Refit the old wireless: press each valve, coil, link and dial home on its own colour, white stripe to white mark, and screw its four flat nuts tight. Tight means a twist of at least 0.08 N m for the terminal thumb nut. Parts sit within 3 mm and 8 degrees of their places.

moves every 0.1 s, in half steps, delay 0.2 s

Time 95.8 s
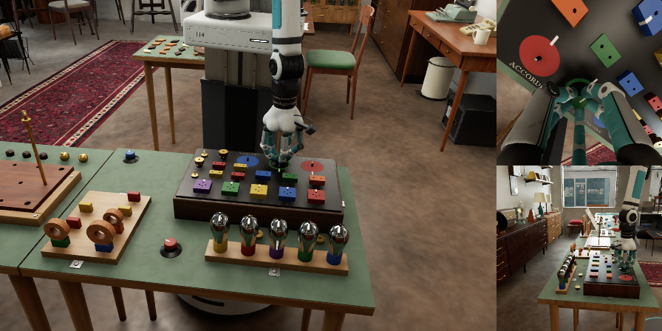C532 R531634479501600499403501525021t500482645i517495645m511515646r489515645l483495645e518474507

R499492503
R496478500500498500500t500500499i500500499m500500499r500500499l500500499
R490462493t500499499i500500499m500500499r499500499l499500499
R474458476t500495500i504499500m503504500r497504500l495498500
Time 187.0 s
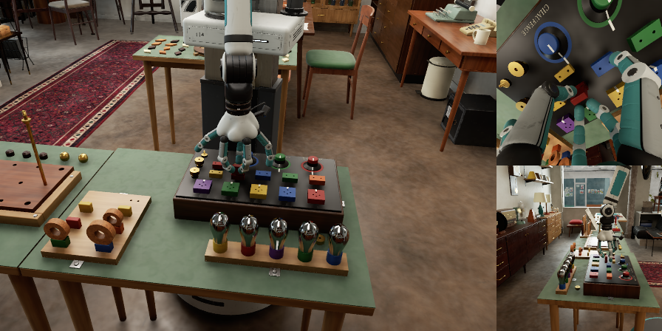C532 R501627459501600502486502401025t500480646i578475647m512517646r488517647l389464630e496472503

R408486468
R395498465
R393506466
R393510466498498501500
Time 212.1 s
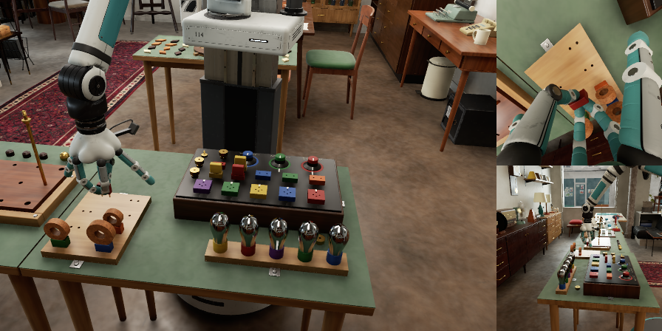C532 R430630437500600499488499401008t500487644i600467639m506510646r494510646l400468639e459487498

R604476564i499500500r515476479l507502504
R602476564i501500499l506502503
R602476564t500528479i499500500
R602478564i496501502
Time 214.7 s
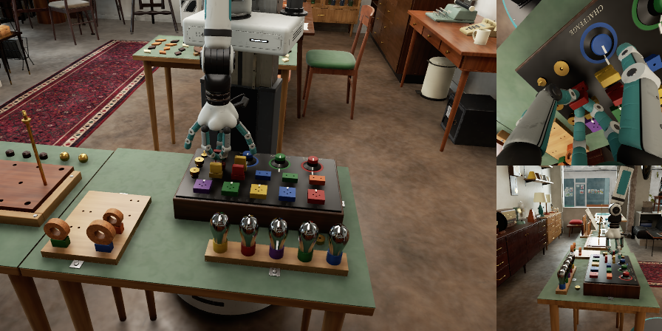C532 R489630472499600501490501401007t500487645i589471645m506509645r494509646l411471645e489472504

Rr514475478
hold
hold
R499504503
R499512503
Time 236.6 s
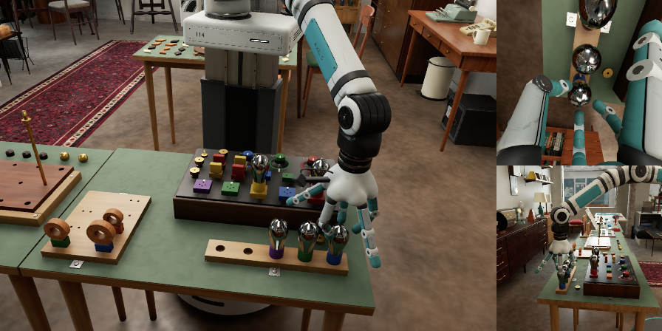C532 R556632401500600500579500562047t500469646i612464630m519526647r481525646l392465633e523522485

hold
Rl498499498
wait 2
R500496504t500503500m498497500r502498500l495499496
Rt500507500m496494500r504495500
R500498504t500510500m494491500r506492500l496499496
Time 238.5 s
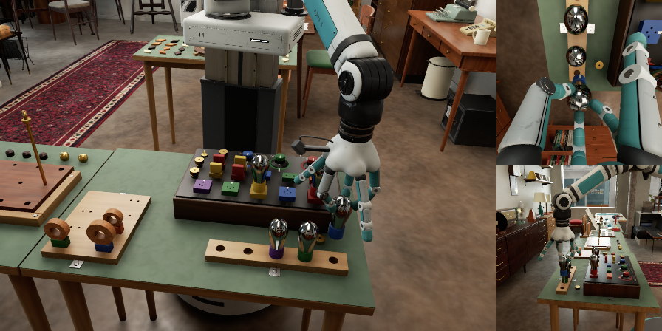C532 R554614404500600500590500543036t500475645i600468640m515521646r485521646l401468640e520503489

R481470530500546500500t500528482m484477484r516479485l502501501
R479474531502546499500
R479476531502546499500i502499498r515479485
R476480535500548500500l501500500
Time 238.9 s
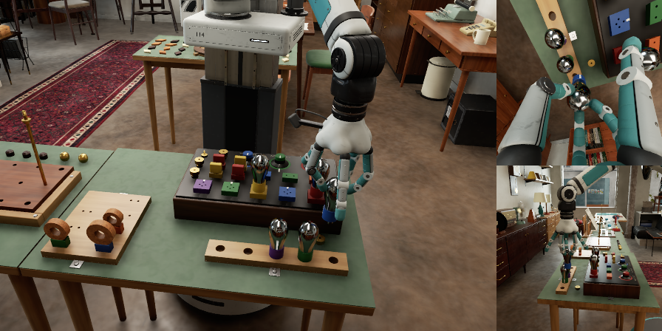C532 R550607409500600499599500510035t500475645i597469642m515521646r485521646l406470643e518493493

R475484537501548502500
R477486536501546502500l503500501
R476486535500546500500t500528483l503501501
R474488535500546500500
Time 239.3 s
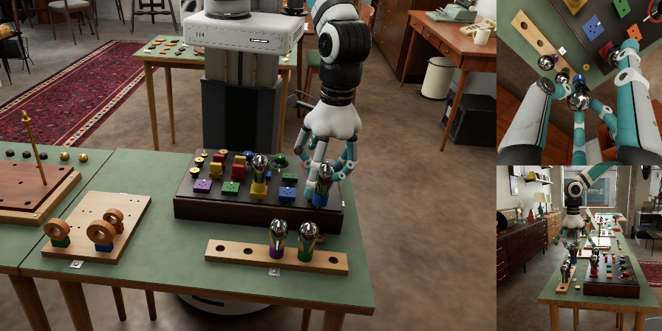C532 R545604416500600500597500474035t500475645i595469643m515521646r485521646l407470643e516484498

R473490538502546499500l503501501
R475492537500544500500
R473492538500544500500
R470492546500542500500
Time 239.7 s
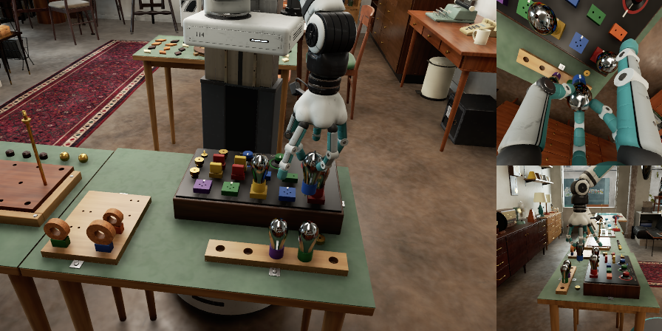C532 R540602423500600500582500443035t500475645i595469643m515521646r485521646l411471645e513478502

R466496552500538500500
R471502543500526500500
R478508529502512499500
R488506516t500526485m485479485r514480487
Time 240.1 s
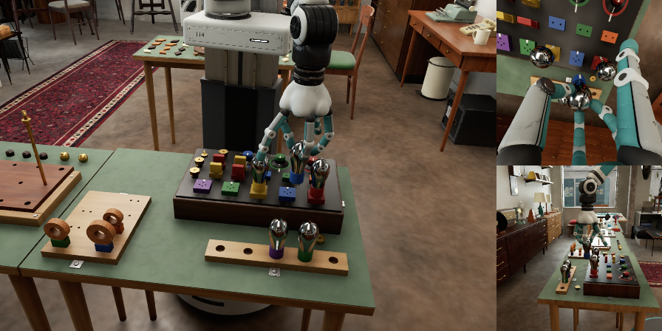C532 R534601433500600499562500421035t500475645i595469643m515521646r485521646l411471645e510471507

Rt500520489i504499497m488483489r511484490l501500501
Rt500520490r510485491
Ri505498497m488483490
R500500504r511485491l499500500
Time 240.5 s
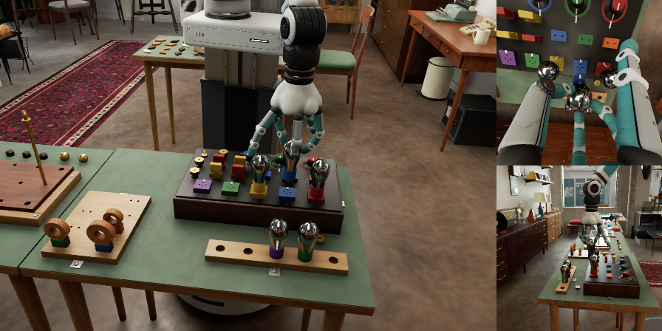C532 R532603435500600500559500419036t500475645i594469644m515521646r485521646l411471645e509471507

R500510509498498501500
R500522515
R501528523497496499500
R501532528497496499500
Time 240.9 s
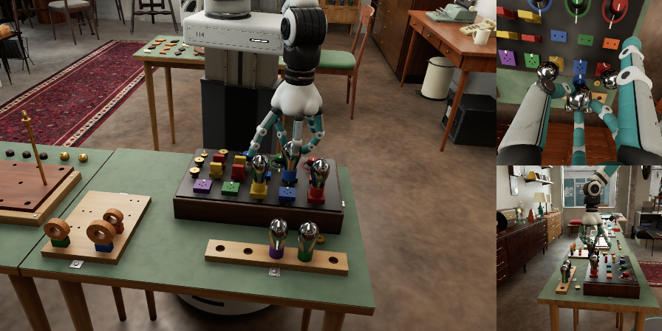C532 R532604436500600500560500420036t500474646i598468641m515521646r485521646l411471645e510471507

R501534522497496499500
R499536512
R498530505
R499520503
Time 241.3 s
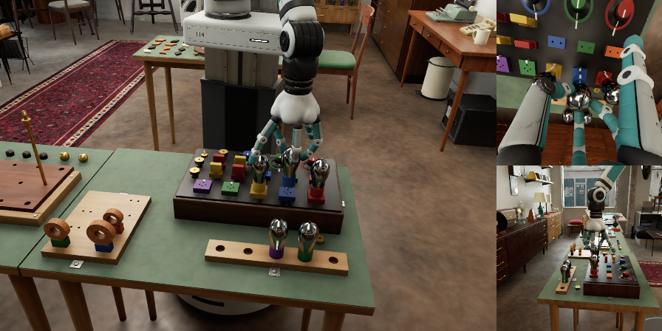C532 R533612441500600498562498422036t500474646i599468641m515521646r485521646l410471645e511473506

R499510503t500522488m487482489r512484490
R499506503t500525485m486480487r513482488
Rt500528483m485478485r515480486
Rt500528482m484477484r515479485
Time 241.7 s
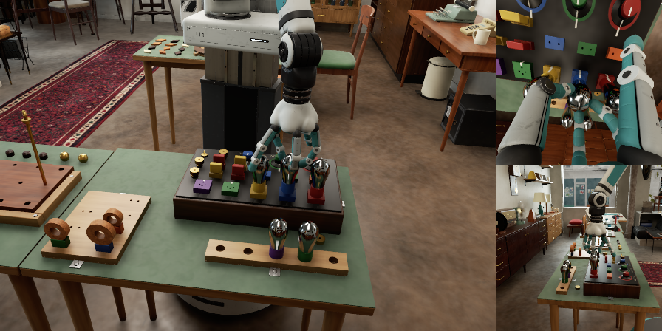C532 R532615441500600498562498422036t500474646i599468641m515521646r485521646l410471645e511474504

R499506503
R499512503
R499518503
R497522503
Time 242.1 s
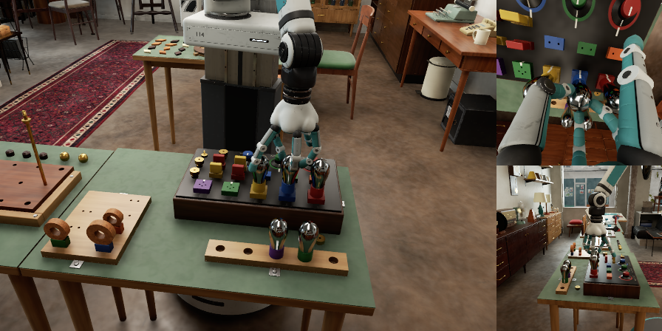C532 R533615441501600498562498422035t500475645i599468641m515521646r485521646l410471645e511475504

R498526505
R497522503
R497526503
hold
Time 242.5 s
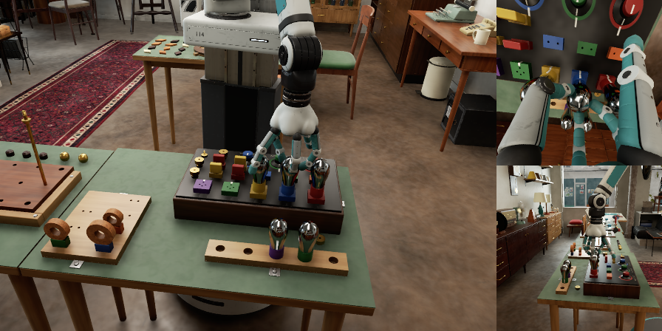C532 R533617441501600498562498422035t500475645i599468641m515521646r484520645l410471645e512476503

hold
R499516503
R499506503
R497502503
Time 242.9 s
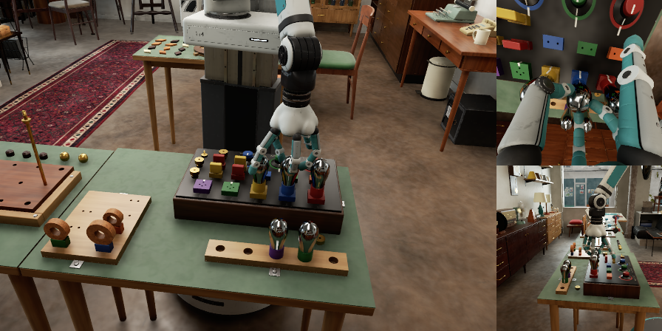C532 R533617441501600498562498422035t500474645i599468641m515521645r485520645l410471645e512476503

R497498503
hold
R499498503
hold
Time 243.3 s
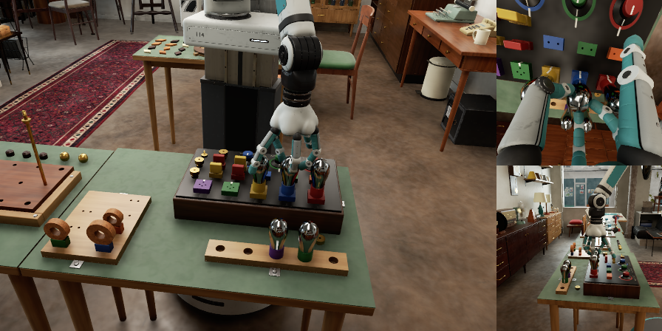C532 R533617441500600498562498422035t500474645i599468641m515521645r485520645l410471645e511475504

hold
R499498503500502500500t500515493m492488494r508489494
Rt500499500m500499500r500499500
Rm500501500r499500500
Rr500501500
Rt500500499m500501499r500501499
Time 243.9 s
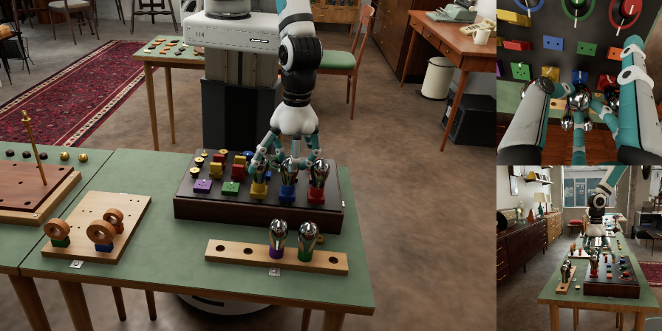C532 R533617441500600498562498421039t500472645i599468641m516522646r483521646l410471645e511475504

R499496503
R499480503t500499500m501501500r499501500
R498464501
R495456493l498500499
R493458479500502500500t500499501i506498495m502502501r499502501l488496493
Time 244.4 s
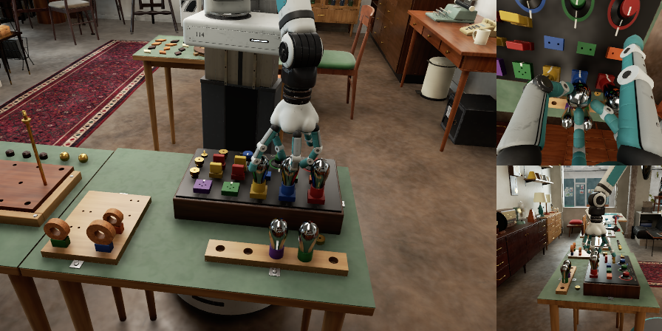C532 R533613441500600498562498421041t500471645i599468641m517523646r483523645l410471645e511473506

R487470451500510500500t500498501i505498496l484495490
R482484425500520500500t500498501i510497492m502502501r499502501l483494488
R478498405502530499500m501502500l488496491
R476506395502538499500t500499500r499502500l491497493
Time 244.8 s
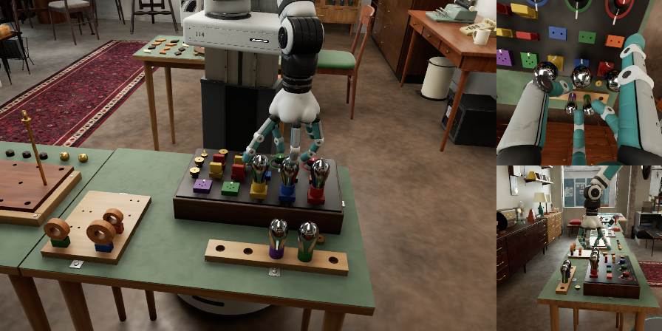C532 R530607430500600498555499417045t500470646i601467639m518524647r482524646l397467637e509475503

R476526401500542500500t500499500l494498495
R479546417500538500500
R487566445500530500500i504499497
R493576468498522501500
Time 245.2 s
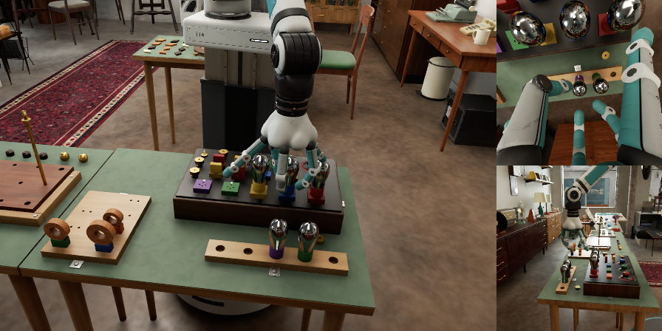C532 R526612409500600501529500404047t500469646i606466635m519526646r481526646l388464630e507491491

R497574488i504499497
R497562499i504498496
R499546503i504499496
R500530504i503499497
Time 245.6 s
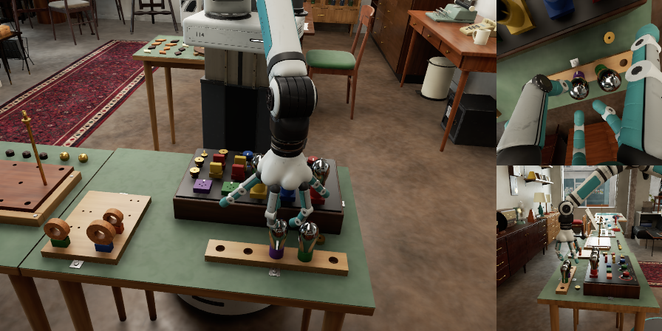C532 R525628404500600500520500402048t500468646i610464632m519526646r481526646l388464630e508505485

R499514503i503499497
Ri504499496
R499498503
Ri503499497
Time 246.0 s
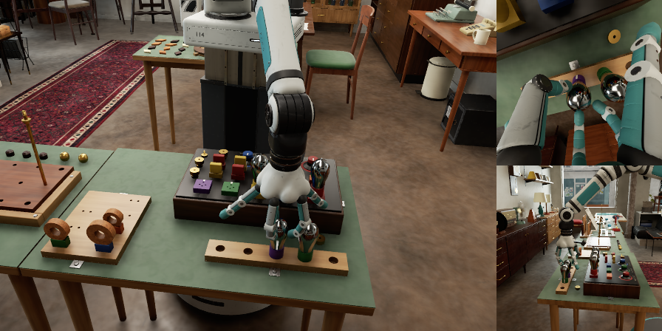C532 R524633404500600500520500402048t500468646i611464631m519526646r481526646l388464630e508508484

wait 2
R499496503500502500500t500503500i502499498m498498500r501498500
R499496503500504500500t500506500m496495500r504495500
R499498503500502500500t500509500m494492500r505493500
R499498503500498500500t500505500m497496500r503496500
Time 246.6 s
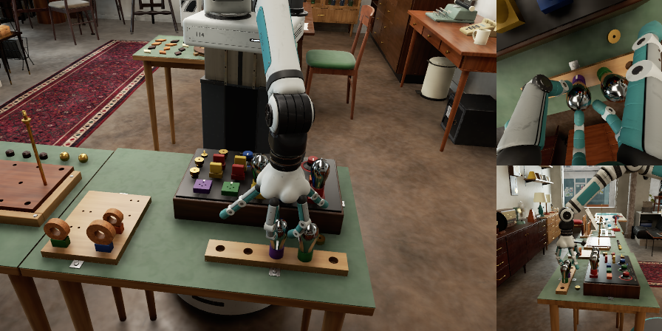C532 R525633404500600500519500402044t500471646i612464630m518525646r482525646l388464630e508508484

Rt500508496i499500500m496494497r504495497l500500499
R499496503t500519489i497501503m490486491r510486491l502501502
R499482503t500529481i494502505m485478484r516478485l505502504
R497462503i494502505r515479485l506502505
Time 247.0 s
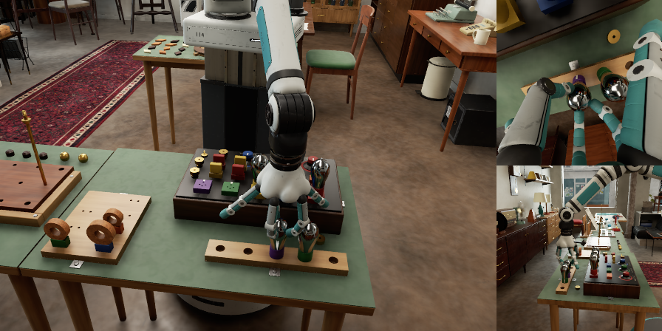C532 R525633404500600500519500402037t500474646i610464632m515521647r484522646l390464632e508508484

R487442510t500528482i493502505m484478485r516477485l507502505
R475430522t500526484i494502505m485480486r515479486l506502505
R456426539t500521489i494502504m488484490r512483490l506502504
R438432553t500520490i494502504m489485491r512484491l506502504
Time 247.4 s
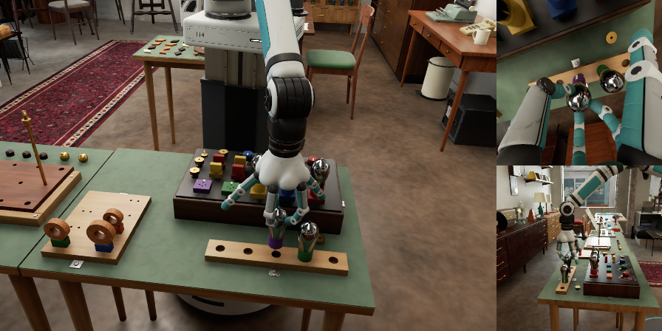C532 R522622406500600500520500402036t500475645i603466637m515521646r484522646l397467638e506498487

R424442561t500521488i496501503m488484490r512483490l504501502
R419452568t500525486i496502503m486482488r514480488l504501502
R414460573t500527483m485480486r515478486l504501502
R414464573t500528482i500500499m484479485r516478485l505502503
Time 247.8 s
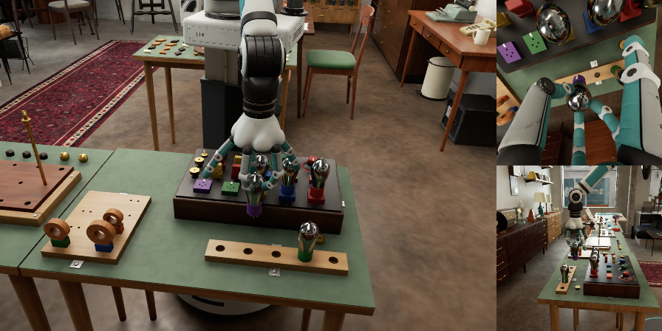C532 R507609419500600499519499402036t500475646i598468641m515521646r484522646l403469641e498480497

R419470568t500528482i501499499l505502503
R425476563i501499499
R435482557i497501502
R445486548
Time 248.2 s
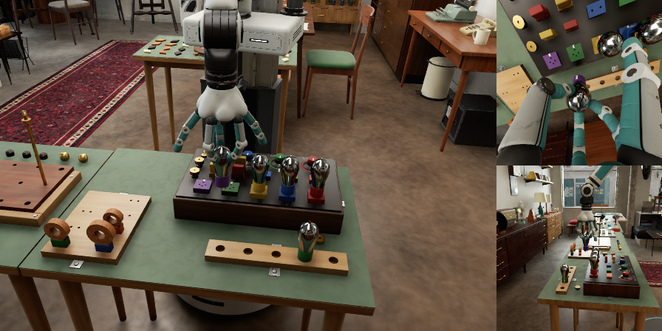C532 R490603433500600499520499402036t500475645i597468641m514521646r484522646l408470644e490469507

R459496535t500523487m487482489r514481488l501500500
R471504524t500519490m489485491r512484491
R484504514l501500500
Rr512483490l502500500
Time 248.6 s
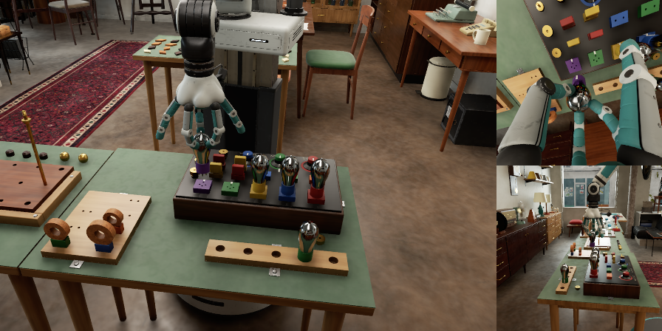C532 R480602441500600500519500402036t500475645i594469644m515521646r484522646l410471645e486465511

hold
R499498503
R498500505
R500510509
R501522517
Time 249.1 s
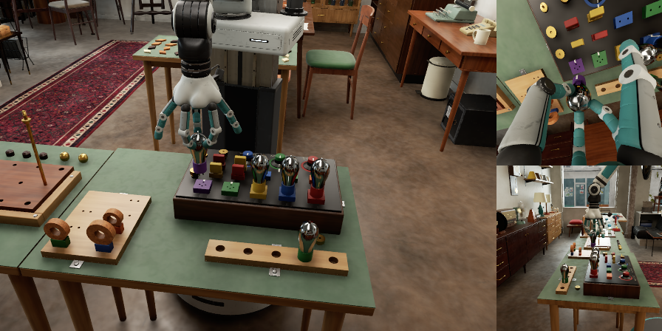C532 R480603442500600500519500402036t500475646i594470644m515521646r484522646l412471645e486465511

R500530526499500498500
R502530530
R501532522497500499500
R500536511
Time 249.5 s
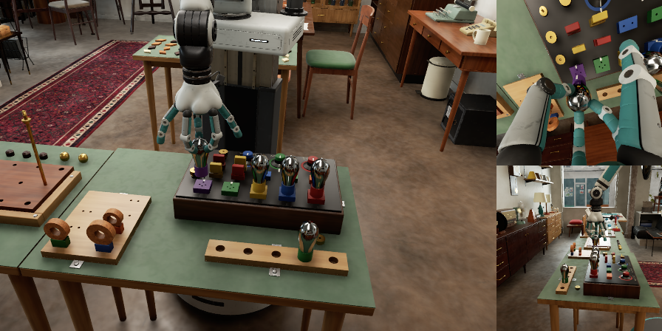C532 R480609446501600500519500402036t500475646i594470644m515521646r484522646l412471645e485466510

R498532505
R499522503
R499512503t500521488i500500499m488484490r514482489l499500500
Rt500524486m487482488r515480487
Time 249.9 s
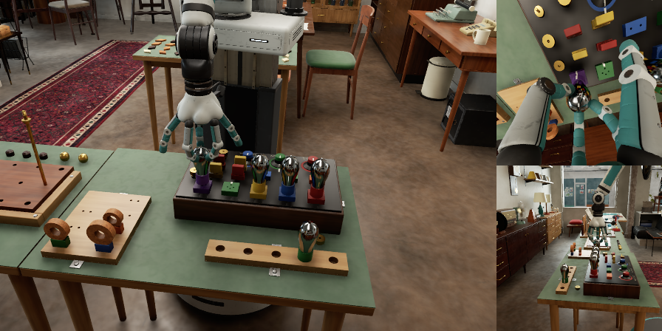C532 R480615447501600499519499402036t500475646i594470644m515521646r484522646l412471645e485469507

Rt500527484m485479486r517478485
Rt500528483i497501501m484478485r517477484
Ri496501502
R499512503
R499518503
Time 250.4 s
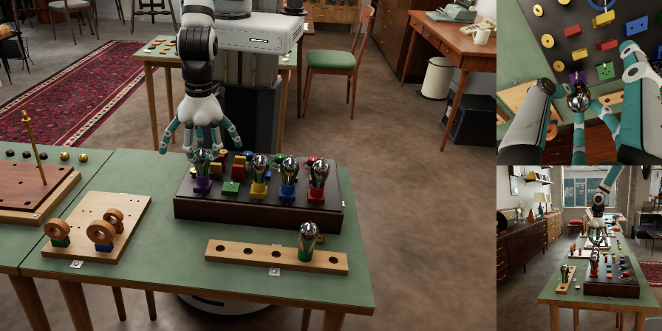C532 R480615447500600499519499402036t500475645i591470644m514521646r484522646l411471645e485469506

R499522503
R499524503t500528482m485478485r516478485
R497524503
R497528503
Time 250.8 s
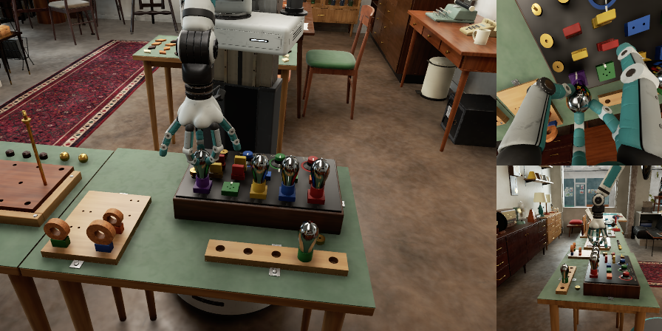C532 R481617447500600499519499402035t500475645i589471645m514521646r484522645l411471645e485470505

hold
hold
R498516501
R498508501
R496502502
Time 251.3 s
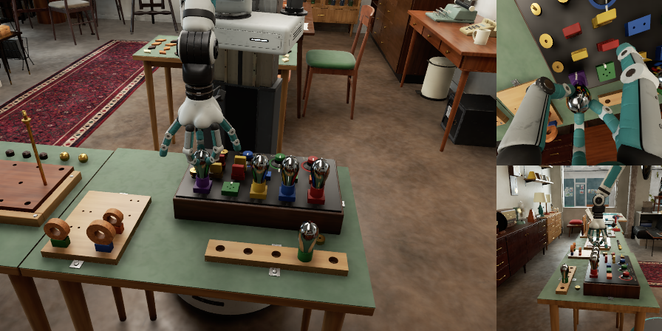C532 R481617447500600498519498402035t500475645i589471645m514521645r484522645l411471645e485470505

R496500502
R499500503
hold
hold
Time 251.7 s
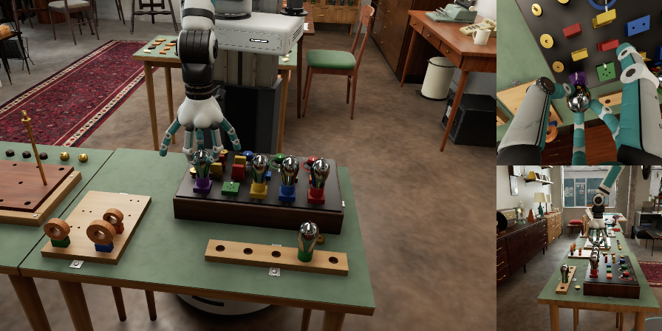C532 R481617447501600499519499402035t500475645i589471645m514521645r484522645l411471645e485470506

Rt500515493m492488494r509488494
R496500502500502500500t500499500m500499500r500499500
R496500502500500500500m500501500r500501500
Rm500501500
R499500503t500500499r500501499
R499496503500502500500m500501500r499501500
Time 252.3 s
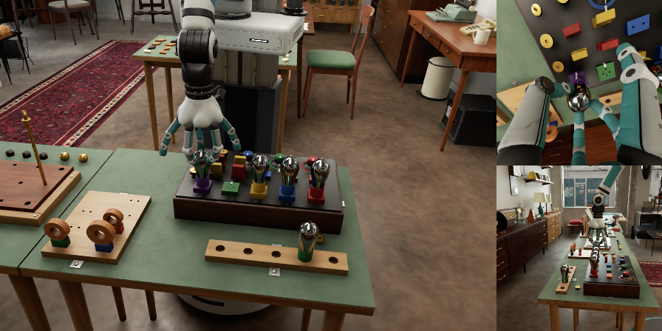C532 R480617447501600499519499402039t500473645i589471645m516522646r483523646l411471645e485470506

R499482503500500500500t500499500
R499464503m500501499
R507456497
R519462488500504500500t500498500i511496494m502502500l489496494
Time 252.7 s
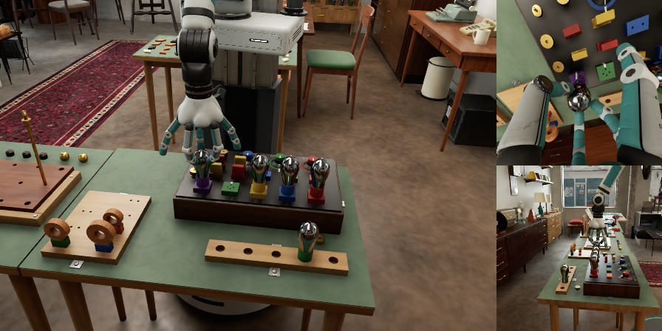C532 R480614447500600499519499402041t500472645i589471645m516523646r482524646l411471645e485468508

R538474472500516500500t500497501i513496492r499501501l484495491
R554484459500528500500i516495490m503502501l483495489
R555492461500538500500t500498501i513496491l487496491
R547496468499544498500i510497493r500501500l491497492
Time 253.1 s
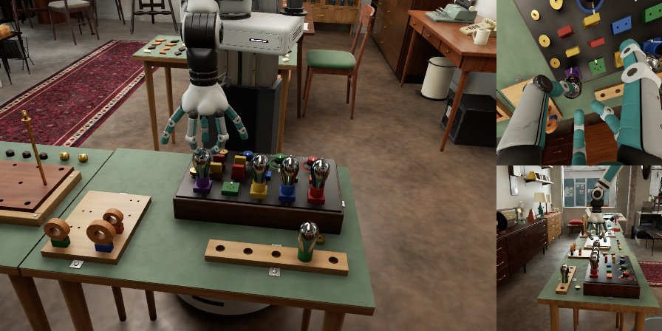C532 R487607442500600499511499401044t500470645i598468640m517525646r482525646l400467639e489467509

R541496473499546498500t500499501i507498494r500501500
R538496472499546498500i504499496l497499497
R536498473500546500500l498499498
R535498476500546500500i504499496l498499498
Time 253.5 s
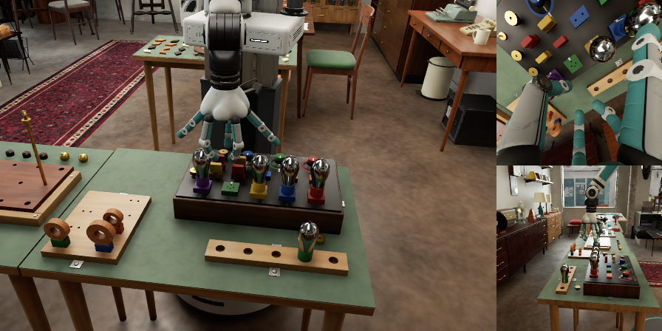C532 R497607435500600499479499402047t500469646i610464631m519525646r482526646l391465633e494470505

R535498476499548498500i504499496l496499496
R535498476499548498500i504499496
R534498474499548498500l496499496
R535498476500548500500
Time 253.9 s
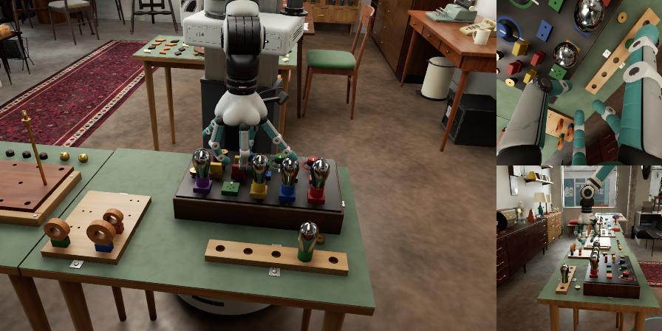C532 R505607429500600499446499416047t500468647i609465633m519525646r481526646l391464633e498474502

R533498477500548500500
R535500476499548498500
R535500476499548498500
R533500477500548500500
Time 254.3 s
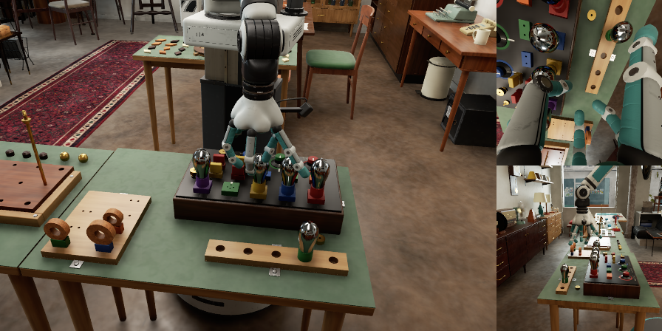C532 R513607423500600500419500441047t500468647i609465633m519525646r481526646l391465633e501478499

R535500476500546500500
R535502476500546500500
R533504477499548498500
R533506477499548498500
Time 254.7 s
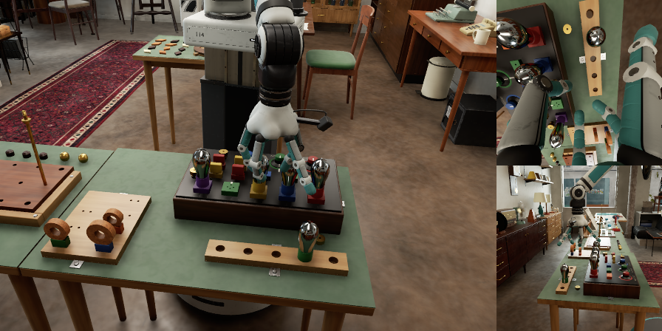C532 R521607417500600500404500473047t500468647i609465633m519525646r481526646l391465632e505483496

R533508477500548500500
R536510473500550500500
R547522467498558501500
R554540463498564501500
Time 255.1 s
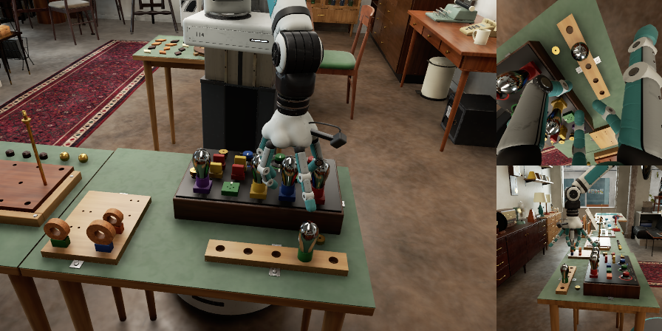C532 R529609411500600500400500509047t500468647i609465633m519525646r481526646l391465632e509490492

R545558469499552498500
R530568478499532498500
R511566491497516499500
R502558499
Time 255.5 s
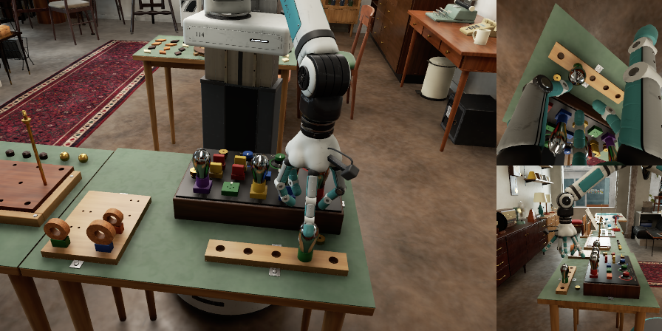C532 R539620403500600501412500548047t500468647i609465633m519525646r481526646l391465633e514505486

R499542503
R499530503
R499514503
R499504503
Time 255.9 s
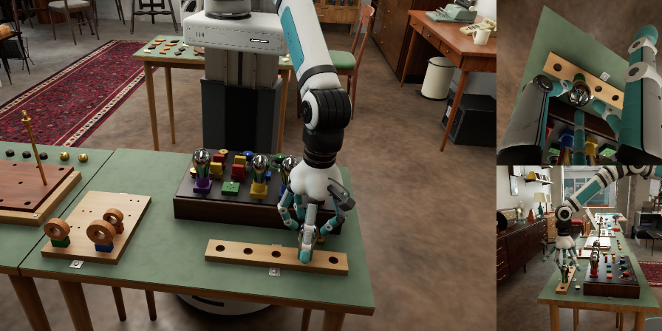C532 R540631402500600500414500551047t500468647i609465633m519525646r481526646l391465633e515513485

R499496503500500500500
hold
hold
R499480503
R499460503500496500500
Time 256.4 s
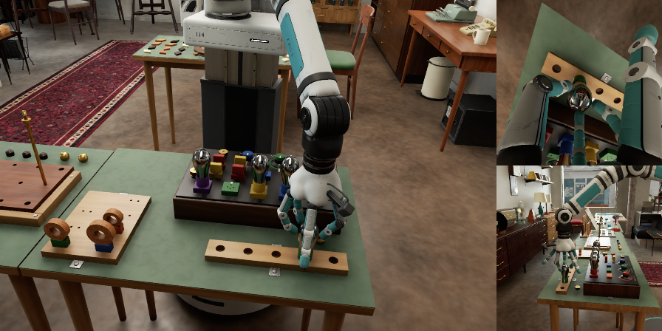C532 R540633403500600500414500551047t500468647i609465633m519525646r481526646l391465633e515513484

R499436503500482500500
R497428503500468500500
R499438503500458500500
R499456503500454500500
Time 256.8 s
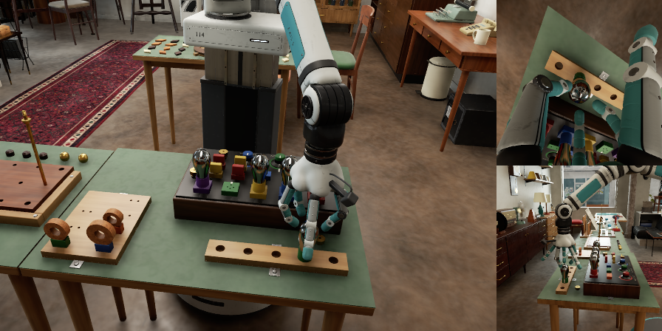C532 R540623402500600500410500543047t500468647i609465633m519525646r481526646l391465632e515505487

R499466503500454500500
R499466503500452500500
R497468503500448500500
R497476503500444500500
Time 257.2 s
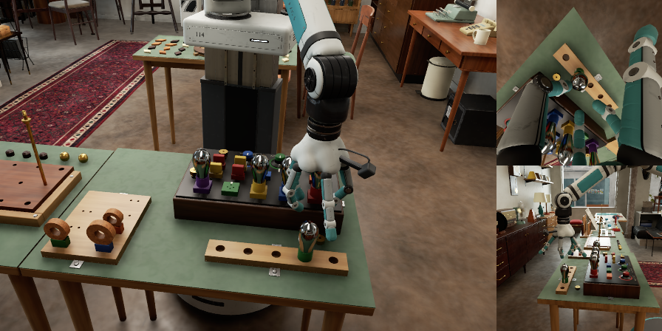C532 R540614402500600499401500510047t500468647i609465633m519525646r481526646l391465632e514500488

R497504503500438500500
R498536505500432500500
R499560503500430500500
R499568503500436500500
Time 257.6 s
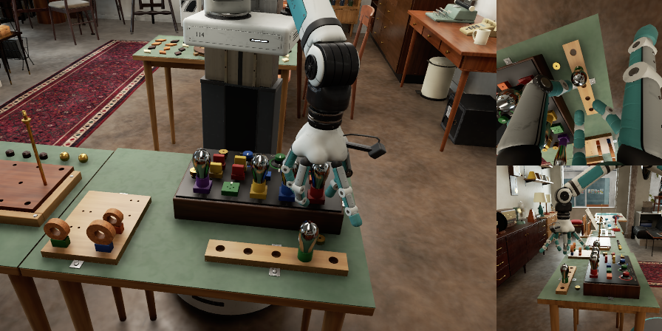C532 R540613403500600500406500466047t500468647i609465633m519525646r481526646l391465633e514501488

R499566503500460500500
R499556503
R499542503
R497528503
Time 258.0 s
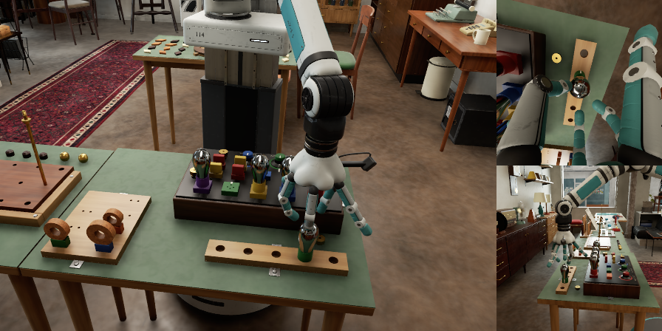C532 R540627403500600500425500434047t500468647i609465633m519525646r481526646l391465633e515510485

R497514503
R499502503
hold
hold
